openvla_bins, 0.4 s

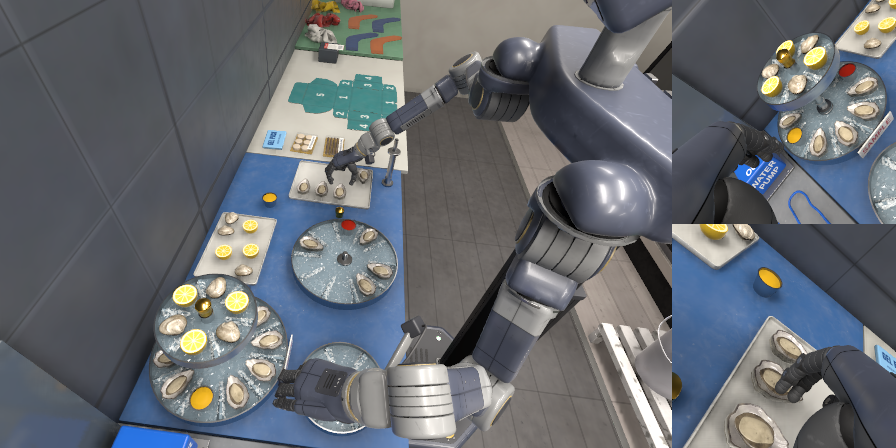R 20 -155 1293, -6 69 72, -99 -14 4, 56, tips 15 12 124, 24 82 125, 6 82 126, -10 40 66, -22 39 59. L -20 277 570, -7 68 73, 90 36 -25, 96, tips 15 12 123, 21 -106 124, 4 -106 125, -13 -107 122, -28 -104 102. Base. Camera 910, 6 -68 -73

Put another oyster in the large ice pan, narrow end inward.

128 129 127 128 128 128 149 128 128 128 128 128 128 128 128 128 128 128 128 128 128 128 128 128 128 128 128 128 255 128 128 128 128 128 128 128 128 128 128 128 128 128 128 128 128 128 128
